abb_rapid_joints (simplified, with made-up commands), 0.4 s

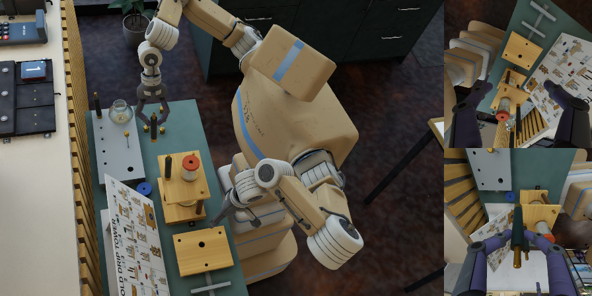R joints 126 30 -103 103 -66 32 0, 399 -130 316, 5 34 -94, -99 14 0, 15, tips 0 -16 145, 0 15 146. L joints 144 49 -107 135 -71 36 25, 289 241 317, 7 -16 -98, 92 40 0, 90, tips 0 54 146, 0 -53 147. Torso joints 463. Base. Camera 614 665 1436, -29 -47 -83, -93 35 13
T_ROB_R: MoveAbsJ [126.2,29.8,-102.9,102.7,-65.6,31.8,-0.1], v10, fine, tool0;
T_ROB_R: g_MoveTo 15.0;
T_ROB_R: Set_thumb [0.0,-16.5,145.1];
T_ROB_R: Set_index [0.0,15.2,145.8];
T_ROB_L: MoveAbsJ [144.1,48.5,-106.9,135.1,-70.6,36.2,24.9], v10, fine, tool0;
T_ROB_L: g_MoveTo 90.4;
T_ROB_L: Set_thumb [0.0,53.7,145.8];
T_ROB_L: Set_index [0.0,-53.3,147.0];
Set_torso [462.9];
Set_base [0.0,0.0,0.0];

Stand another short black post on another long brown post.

T_ROB_R: MoveAbsJ [129.9,19.1,-95.2,103.6,-64.4,34.3,13.8], v300, fine, tool0;
T_ROB_R: g_MoveTo 0.4;
T_ROB_R: Set_thumb [0.0,5.0,134.6];
T_ROB_R: Set_index [0.0,-16.3,128.2];
T_ROB_L: MoveAbsJ [144.0,48.6,-107.0,135.1,-70.6,36.2,24.9], v10, fine, tool0;
T_ROB_L: g_MoveTo 90.7;
T_ROB_L: Set_thumb [0.0,53.6,145.9];
T_ROB_L: Set_index [0.0,-53.6,147.0];
Set_base [0.2,0.1,0.0];
